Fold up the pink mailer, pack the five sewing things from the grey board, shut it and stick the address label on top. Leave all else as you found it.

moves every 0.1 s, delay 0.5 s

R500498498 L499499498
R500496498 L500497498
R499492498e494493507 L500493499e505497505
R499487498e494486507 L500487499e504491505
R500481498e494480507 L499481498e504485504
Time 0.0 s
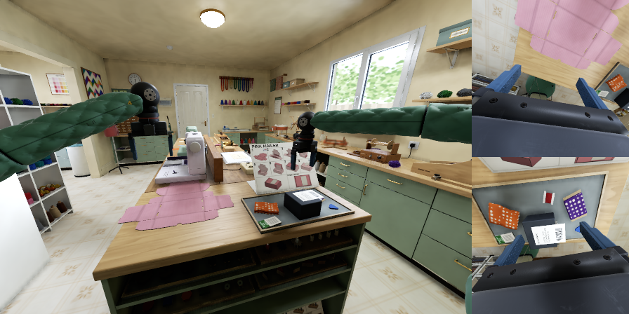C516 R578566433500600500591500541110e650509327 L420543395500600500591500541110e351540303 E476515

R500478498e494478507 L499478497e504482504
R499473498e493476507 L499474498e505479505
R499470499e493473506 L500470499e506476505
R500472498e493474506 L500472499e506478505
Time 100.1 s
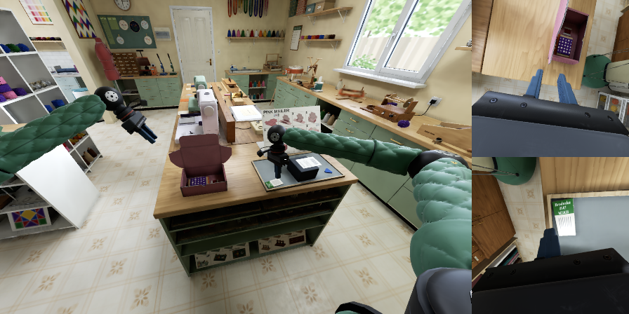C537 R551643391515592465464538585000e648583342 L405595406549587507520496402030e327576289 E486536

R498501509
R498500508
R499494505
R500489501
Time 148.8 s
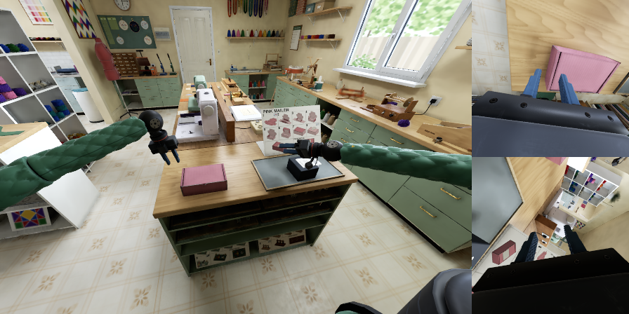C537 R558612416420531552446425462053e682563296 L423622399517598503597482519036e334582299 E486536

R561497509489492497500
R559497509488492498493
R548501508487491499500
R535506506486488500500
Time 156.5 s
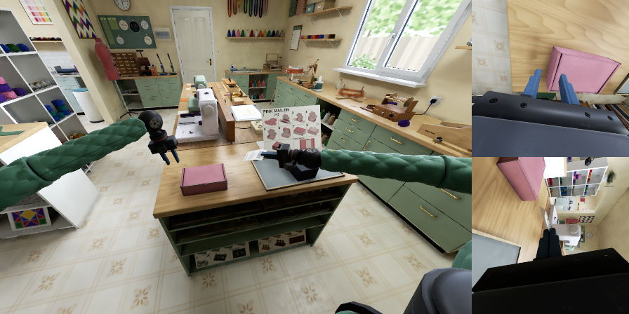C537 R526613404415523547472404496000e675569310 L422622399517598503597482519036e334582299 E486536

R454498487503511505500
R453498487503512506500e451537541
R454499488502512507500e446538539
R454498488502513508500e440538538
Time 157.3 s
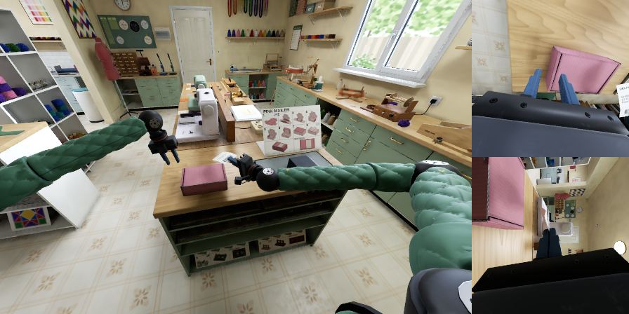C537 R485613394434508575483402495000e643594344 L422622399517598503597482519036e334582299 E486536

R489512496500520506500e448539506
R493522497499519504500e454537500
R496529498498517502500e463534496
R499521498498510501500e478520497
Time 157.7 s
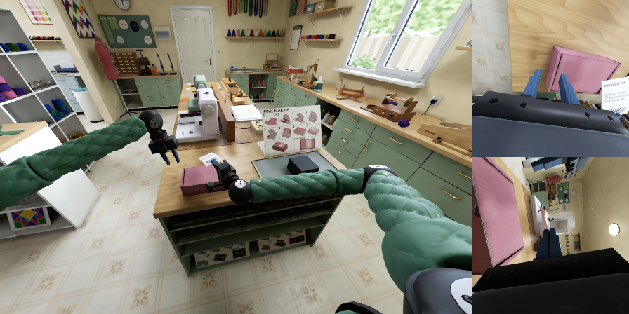C537 R470613391447501585492400496000e625607352 L423622399517598503597482519036e335582299 E486536

hold
hold
hold
hold
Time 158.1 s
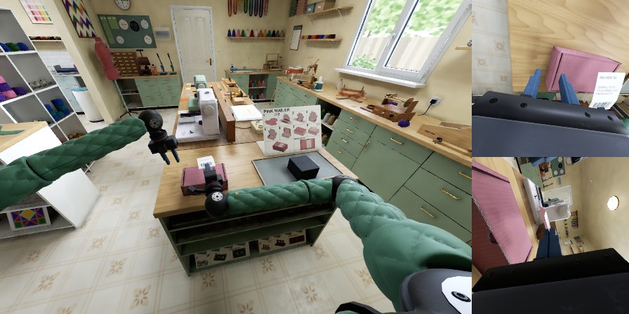C537 R465619389472498596499400498000e604623355 L423622399517598503597482519036e335582299 E486536

hold
R502499500
R503500501
hold
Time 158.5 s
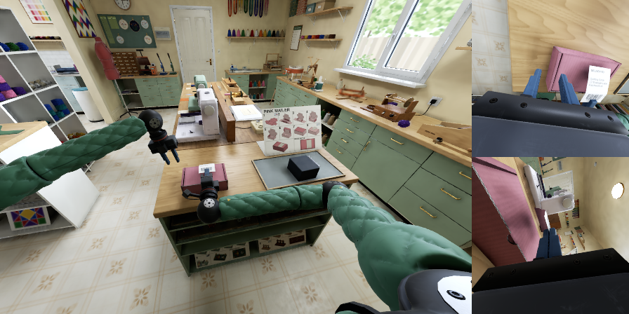C537 R464625389481500598500400500000e599628354 L423622399517598503597482519036e335582299 E486536

hold
hold
R500504499 L524501505500500503500
R500509499 L547504511499499506500e535500539
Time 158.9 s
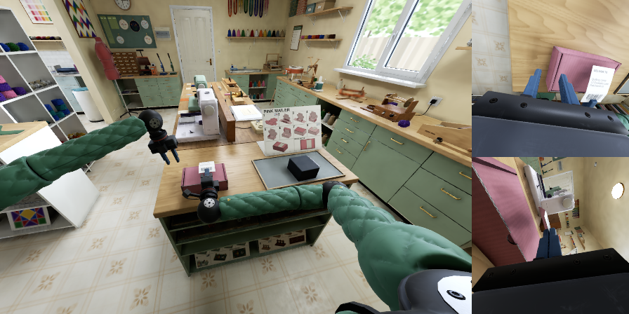C537 R464625389481500598500400500000e599628354 L423622399517598503597482519036e335582299 E486536

R502513499 L561506514498500508500e546499548
R502512500498499500500 L559506513498500508500e547498545
R501513499490499498500 L554507511499500507500e546500540
R500513498482500497500 L547505509500499506500
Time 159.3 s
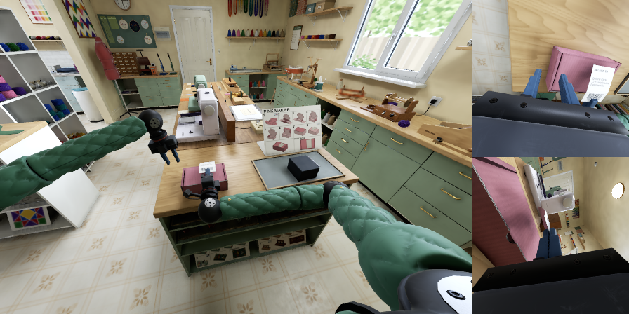C537 R465625390481500598500400500000e599628354 L423622399517598503597483519036e337582301 E486536

R499507497486500497500 L533507506500499505500
R499501498 L518511503500500503500
R499499499 L508521501
L504530500
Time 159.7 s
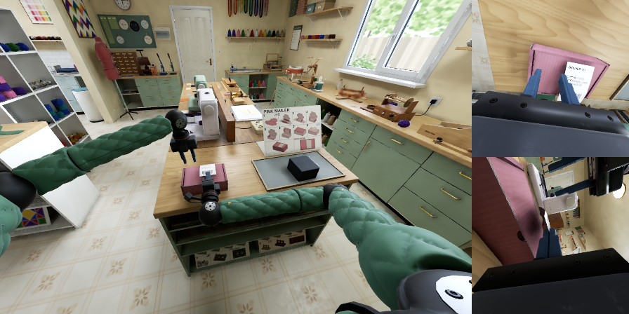C537 R464631389480501598500400501000e599630352 L444625404508600501598492519036e350581315 E486536

L502528499
L501518499
L500508499
hold
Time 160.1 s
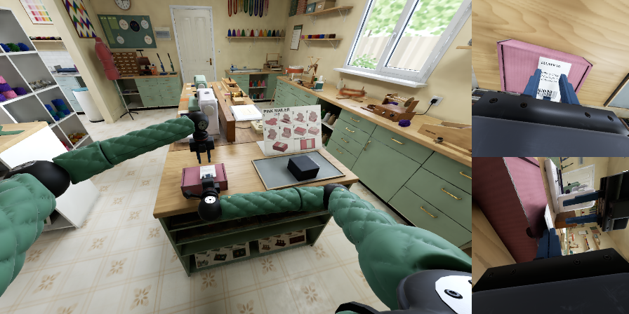C537 R464634389481519596496402518000e599630352 L459630408500600500598500520036e364582325 E486536

hold
R500499498500500500514
R500499498500500500509
hold
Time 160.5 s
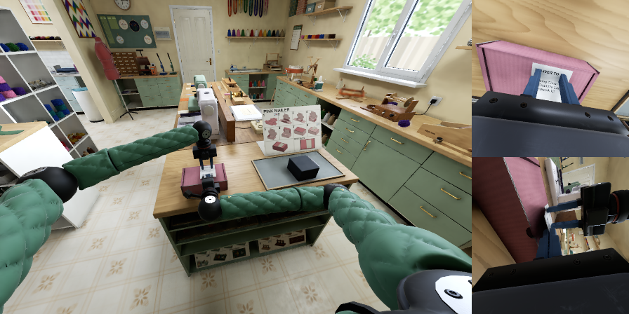C537 R464635390481519596496402518000e599630353 L460639408500600500598500520036e365586325 E486536

hold
hold
hold
R500498499500500500505
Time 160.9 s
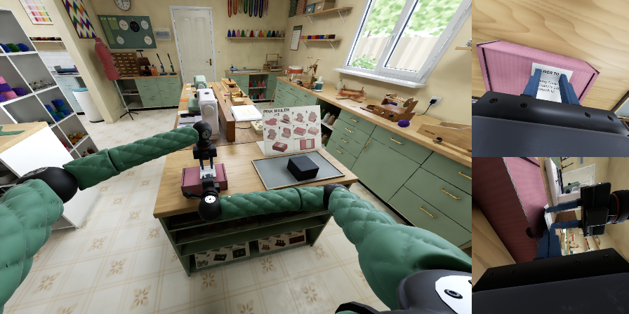C537 R464635390481519596496402518005e599630353 L460639409500600501598500520036e365587326 E486536

hold
R500498497
R501497494
R503496484
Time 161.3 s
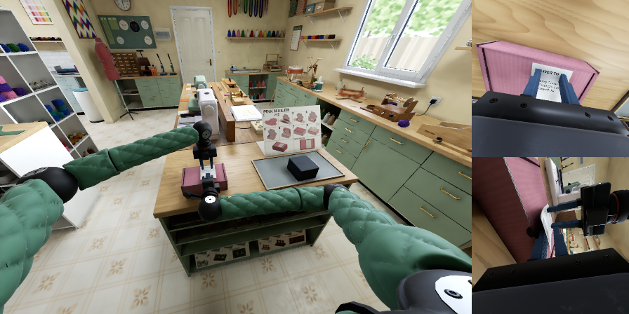C537 R464635390481519596496402518014e599630353 L460639409500600501598500520036e365587326 E486536

R506496471e501504497
R507496468500499500503e502503497
R506496480499499500500 Le504503502
R509494490498498499500 L500502498
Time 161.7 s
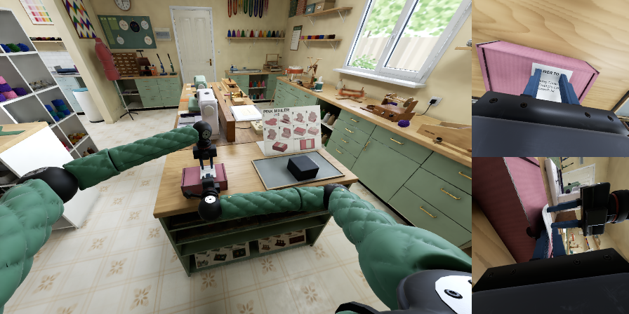C537 R464635389481519596496402518009e599630353 L460639409500600501598500520036e365587326 E486536

R516491496497497498500 L500495498
R526486501495494498516 L500491497
R535479505492491497500 L501490495
R541475510490489496519e563451492 L502492491
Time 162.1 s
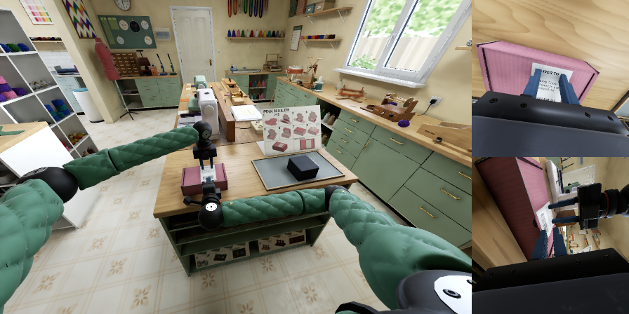C537 R466633380480519596496402518012e600631352 L460639409500600501598500520036e365587326 E486536

R542474515490489496500e565445488 L503495485
R540475519490489496514e561443484 L502498482
R538476520490488496500 L501500482
R539475521490488496514 L501501485
